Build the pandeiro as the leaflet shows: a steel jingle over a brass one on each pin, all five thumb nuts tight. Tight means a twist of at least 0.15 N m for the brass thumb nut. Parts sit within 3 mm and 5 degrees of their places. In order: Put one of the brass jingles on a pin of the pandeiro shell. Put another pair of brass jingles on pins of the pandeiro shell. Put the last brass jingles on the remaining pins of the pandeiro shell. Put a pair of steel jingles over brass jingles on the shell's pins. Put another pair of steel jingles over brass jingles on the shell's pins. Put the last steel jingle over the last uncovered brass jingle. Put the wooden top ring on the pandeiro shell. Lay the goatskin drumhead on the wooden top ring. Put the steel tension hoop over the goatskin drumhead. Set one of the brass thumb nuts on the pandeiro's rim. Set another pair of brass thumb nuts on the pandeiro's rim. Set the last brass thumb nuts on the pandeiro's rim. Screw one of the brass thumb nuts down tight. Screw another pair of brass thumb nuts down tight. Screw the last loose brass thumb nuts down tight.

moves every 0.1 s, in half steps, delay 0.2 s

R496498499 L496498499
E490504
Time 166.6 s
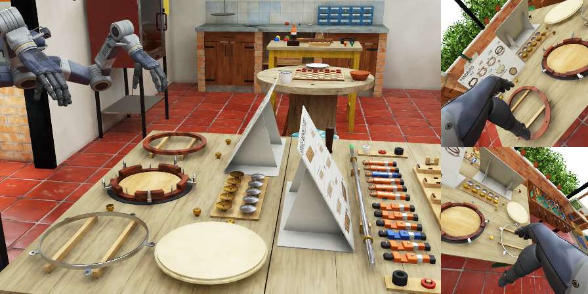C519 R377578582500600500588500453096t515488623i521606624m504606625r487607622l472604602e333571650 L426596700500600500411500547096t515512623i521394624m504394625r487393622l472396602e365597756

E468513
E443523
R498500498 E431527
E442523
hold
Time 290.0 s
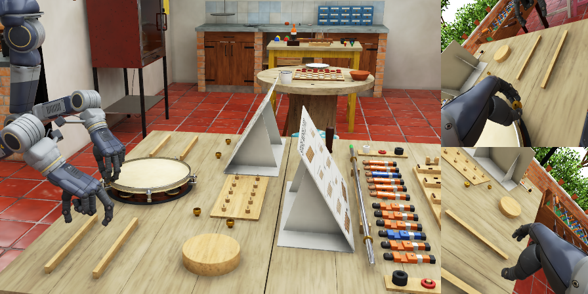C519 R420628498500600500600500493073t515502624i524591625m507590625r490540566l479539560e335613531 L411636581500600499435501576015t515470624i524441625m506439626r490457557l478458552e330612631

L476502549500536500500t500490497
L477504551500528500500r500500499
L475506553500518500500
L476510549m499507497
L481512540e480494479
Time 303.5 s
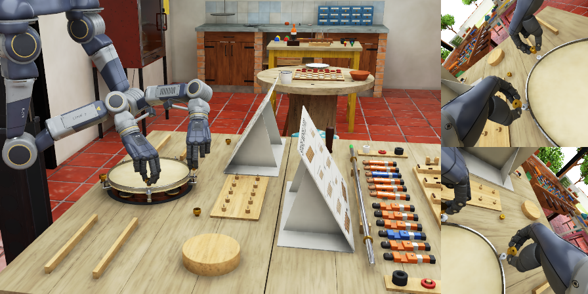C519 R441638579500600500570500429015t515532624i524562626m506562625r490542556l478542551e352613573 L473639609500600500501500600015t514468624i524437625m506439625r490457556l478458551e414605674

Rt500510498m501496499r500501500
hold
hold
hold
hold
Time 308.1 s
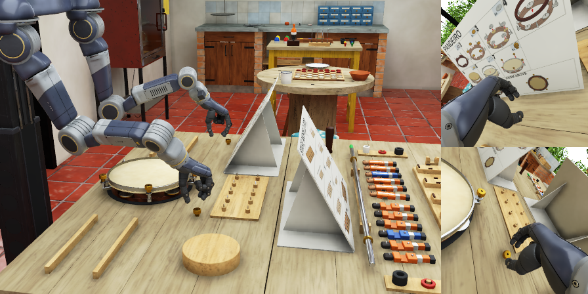C519 R478648565500600500582500557031t515524625i523570625m506570626r490540566l478539559e393606584 L493636688496600500409496458031t514476624i524430626m506430626r490460566l479461559e397611681

L525504603504418497500
L522510596503420493500
L519530582503448493500
L516550566502480498500
L509552547
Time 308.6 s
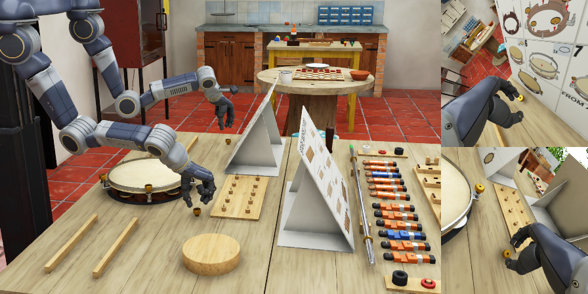C519 R478649564500600500582500557031t515524625i523570625m506570626r490540566l478539559e393606584 L500641717500600500457500410031t514476624i524430626m506430626r490460566l479461559e411606681

L505544529
L503526514
L500508502
hold
hold
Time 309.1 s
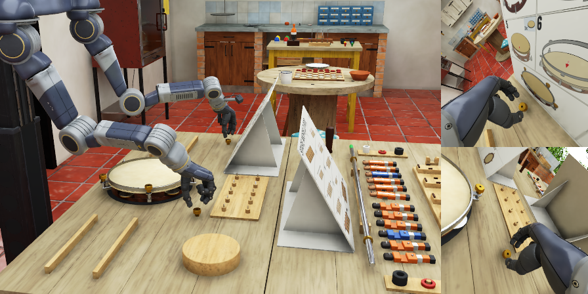C519 R478649564500600500582500557031t515524625i523570625m506570626r490540566l478539559e393606584 L502649723499600500458500409031t514476624i524430626m506430626r490460566l479461559e412606683

hold
hold
hold
R498512500 L498512498500500498500
R498526500 L498526498
R498530498 L496530499
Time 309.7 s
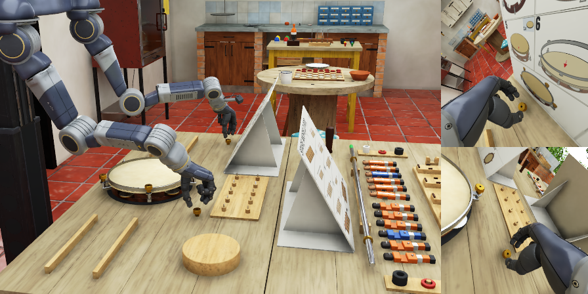C519 R478651564500600500582500557031t515524625i523570625m506570626r490540566l478539559e393606584 L502651722500600500457500410031t514476624i524430626m506430626r490460566l479461559e412606683

R498524498 L498524500
R498514500 L498512500
hold
L498498498
hold
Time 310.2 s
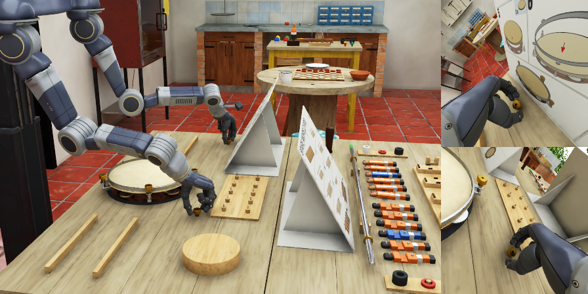C519 R478655564500600500582500557031t515524625i523570625m506570626r490540566l478539559e392606584 L502655722500600500457500410031t514476624i524430626m506430626r490460566l479461559e412606683

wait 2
Rt500510500i500493501m500491500 L498498500t501491500i500509500m500509500
Rt500513500i500489501m500487500 Lt501488500i500513500m500513500
Ri500488500 Lt500491500i500509500m500509500
Rt500505499i500498499m500498499 Lt500496499i499503499m500502499l500500499
Rt501509496i499498498m500498497r500501498l501500498 Lt501491497i498503498m500502497r500500497l500500497
Rt501512495i499498498m500497497r500500497 Lt501489496m500503497
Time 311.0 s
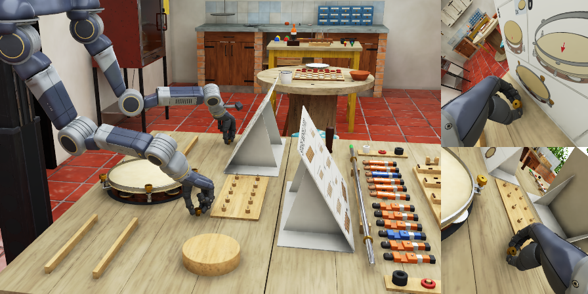C519 R478655564500600500582500557016t515531626i524562627m506561627r490540566l478539559e392606584 L502655722500600500457500410017t515470625i525439626m506439627r490460566l479461559e412606683

R498498498i499496498l501500497 Lt501488497i499506498m500506498r500500497
R498496498t500511497i499493498m500493498r500500497 L498496500t501490497r500500497l501499498
R498486500t500510498r500500497l500500498 L498484498i499507498l501499498
R496474501r500500497l500500498 L498472498r500500497l501499498
R494468503e506496509 L495466495500502500500m499505498r500499497l500500498
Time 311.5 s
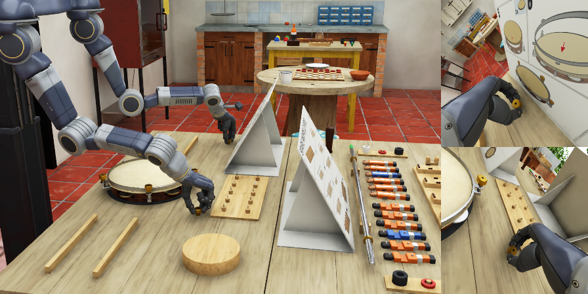C519 R478655564500600500582500557015t516533624i524563625m506562625r490540562l479540556e392606584 L502655722500600500457500410016t515468624i524438626m507438626r490460562l479460556e412606683

R491466508m500495498r500500497l500501498 L492464491500504500500
R488458512 L487456484500510500500r500499497l500500498
R481450520 L481446475500514500500
R466444535t501512497r499501498l500501498 L469442455500520500500
R453448552 L458448437500524500500t500489497r500499499l500499499
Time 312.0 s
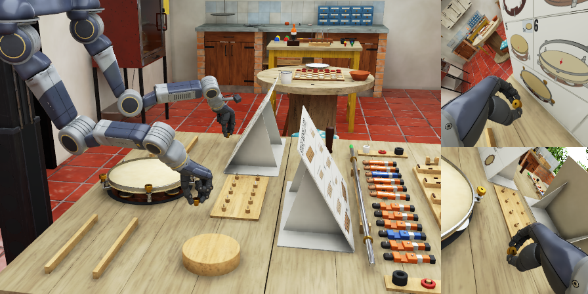C519 R477645566500600500582500557015t515532625i523563625m506561625r491540558l479540553e391607586 L500645720500600500453500412015t515469624i524438626m506438625r490459558l479459553e409607682

R441464566 L447466422500526500500
R435482575r500502499l500501499 L441484413500526502500
R433494578 L439496410498526502500r500499499
R433500578 L440500409498526500500
R433500578 L441502411500524500500
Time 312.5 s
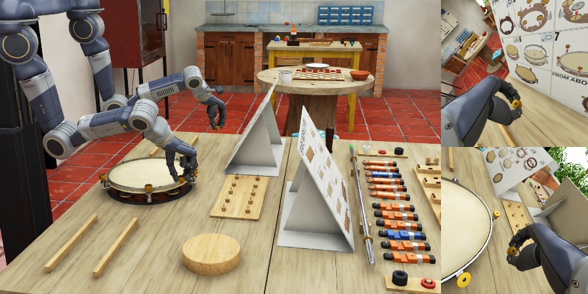C519 R463636583501600500582500557015t516532625i523563625m506561625r490542556l478542551e372612586 L487636700500600501434501425015t515468624i524438626m506438625r490458557l478458552e393612680

R431500580 L440500409500524500500
R431500580 L441500411500524502500
R433500578 L441500411498524502500
R433500578 L441500411498524500500
R433500579 L443500413500524500500
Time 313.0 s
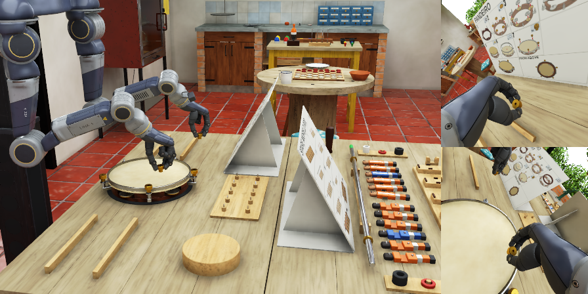C519 R444636605500600500582500557015t516532625i523563625m506561625r490542556l478542551e353614575 L471636676500600501419501442015t515468624i524438626m506438625r490458556l478458551e378614681

R431498580 L446504418500520500500
R431498580 L450508428498516500500
R433500578 L461510442
R435500577 L472512460
R438504572 L486508478500500502500
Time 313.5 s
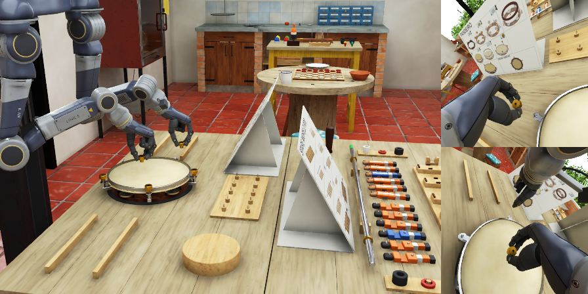C519 R424636628500600500582500557015t516532625i523563625m506561625r490542556l478542551e348612566 L456637653501600500409501458015t515468624i524438626m506438625r490458556l478458551e371613685

R443508565
R455510551
R468510536
R481508520
Rt500512496i500495499r500501500
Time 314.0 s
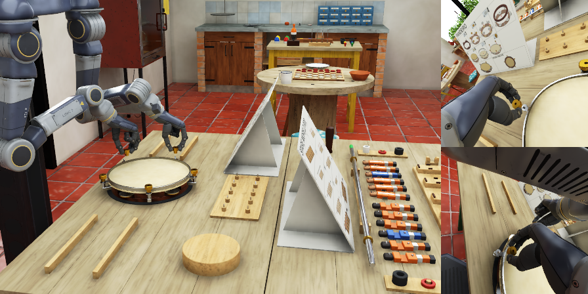C519 R411638644500600500582500557015t516532625i523563625m506561625r490542556l478542551e351612565 L455639650500600500409500458015t515468624i524438626m506438625r490458556l478458551e372613685

hold
hold
hold
L496500501
hold
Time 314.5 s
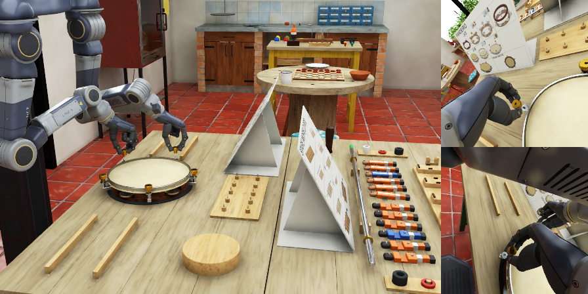C519 R411639645500600500582500557015t516533624i524563626m506562626r490543556l478542551e352613565 L455639650500600500409500458015t515468624i524438626m506438625r490458556l478458551e372613685

hold
hold
R496504499498500498500 L498502498
R495510497493500495500 L496508499498500502500
R496510499493500495500 L496510499
R496510499 L496510499498500502500
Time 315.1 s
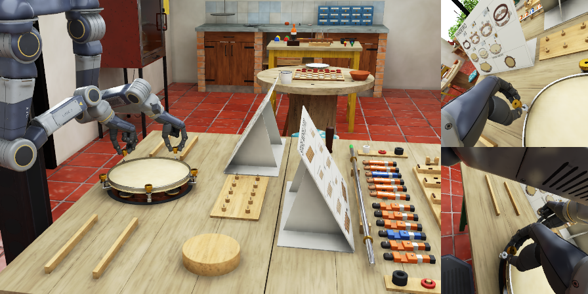C519 R411639644501600499582500557015t516533624i524563626m506562626r490543556l478542551e352612565 L455639650500600500409500458015t515468624i524438626m506438625r490458556l478458551e371613685

R496510501 L496510499
R496512501 L496510501
R498512500 L498510500
R498514498 L498514500
hold
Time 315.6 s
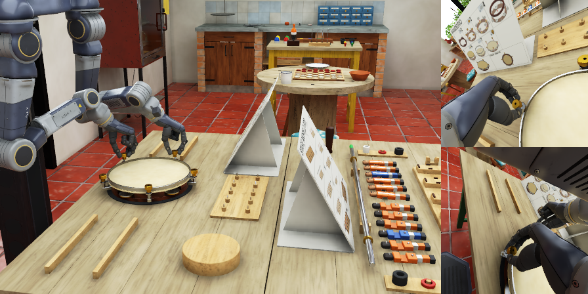C519 R410643644502600496582500557015t516533624i525563626m506562626r490543556l478542551e351612564 L454642650498600499409498458015t515469624i524438625m506439625r490458556l478458551e371613685

R500502500 Lt500491498i500505499m500504499r499499500l500500499
Lt501490497m500505498
hold
R498500500 Li499506498
Lt501491498
hold
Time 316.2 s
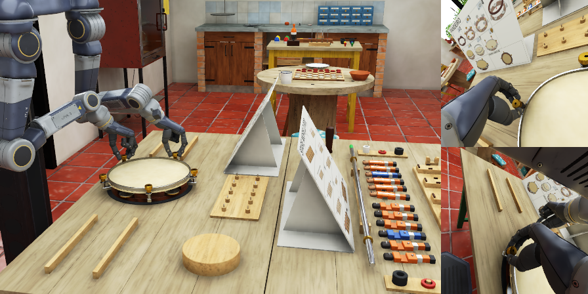C519 R410644644502600497582500557015t515532624i524563626m506561625r490543556l478542551e351612564 L454644650498600499409498458015t514468624i524438626m506438625r489457556l478458551e370613685

hold
Rt501510497 Lt501492498i499505499
R500502498t500504499i499498499m500498499 Lt500497499i500502499m500502499
Rt500499500i500501500m500501500 Lt500501500i500499500m500499500
R500498498t500498500i500502500m500502500 L498496500t500502500i500498500m500498500
R503480493500502498500t500497500i500503500m500503500 L500480498500498500500t500503500i500497500m500497500
R512462486500504498500t500496500i500504500m500504500 L506464497500494500500t500504500i500496500m500496500
R532462466500508500500t500494500i500506500m500507500r500498503l500498503 L515466493500482500500t500506500i500494500m500494500r500502503l501501503
R551472444500512502500i500504500r500497504l500499503 L523476492500472500500i499495500r501503504l500501503
R562480427500518500500r500498507l501498506 L528484489502466500500r500502507l501502506
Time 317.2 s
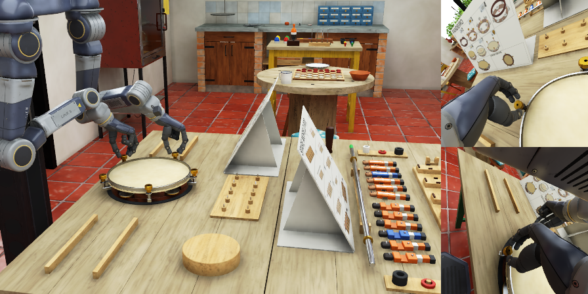C519 R412639642503600497583499555023t516528625i524567625m506565625r490543556l478542551e351612565 L455639649498600499411498455024t514473624i525434626m506434626r489457556l478458551e375614683

R566486419500520500500m500501500l501499503 L532490488502462498500t501501500r500501505l500501503
R563490413502520500500i499500500r500499503l500500502 L534494488502460498500r500500504
R559490412502520500500r500500502l500500502 L534496488502462500500l500500502
R555490411500520500500r500500502 L534496486502462500500i500501500r500500502
R552490409500520500500r500500502 L532496486500462500500r500500502
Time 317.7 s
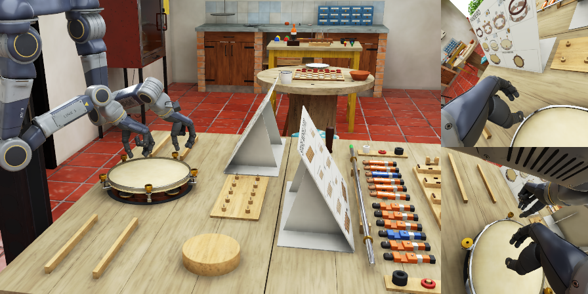C519 R430634621501600497591500540031t515524625i524570625m506570625r490540563l478540556e348612567 L464636646499600499431499428032t515476624i524430626m506430626r490460564l478460556e393612675

R548490406500520500500r500500502l500500501 L530498488500466500500l501500502
R543490403502520500500l500500501 L529498491500470498500
R539490401502520500500 L521498492500476498500
R534490400500520500500 L513498495500482500500
R528490399500520500500l501499501 L506498497500490500500
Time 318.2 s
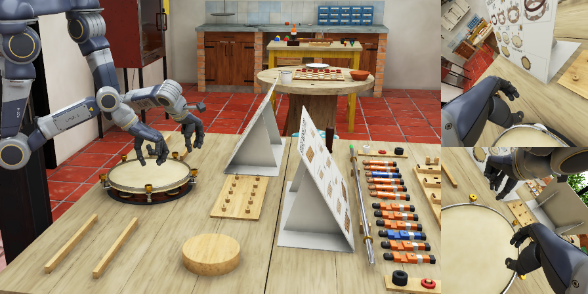C519 R444632592500600499598500521031t515524625i523570625m506570625r490540566l478540559e350613574 L473636643500600500459500409031t515476624i524430626m506430626r490460566l479461559e405608667

R526490398500520500500
R521492396500520500500
R518490397500520500500
R512490402500518500500
R508492413500516498500
